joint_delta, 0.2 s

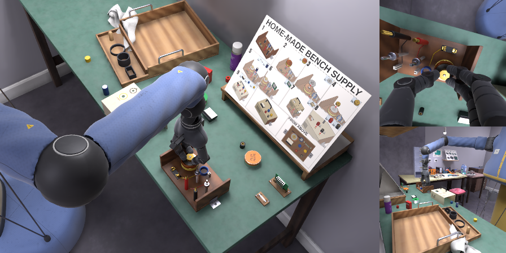R joints 97 46 -115 100 -69 1 20, 761 -322 69, 0 0 -100, -55 83 0, 13, tips 0 -18 177, 15 18 178, -15 18 178. Torso joints 739. Base. Camera 608 -993 1159, 13 58 -80, 98 -22 0

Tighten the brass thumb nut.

R486506524500485492746487t500508497i500495498m500494498 T499 B500500500
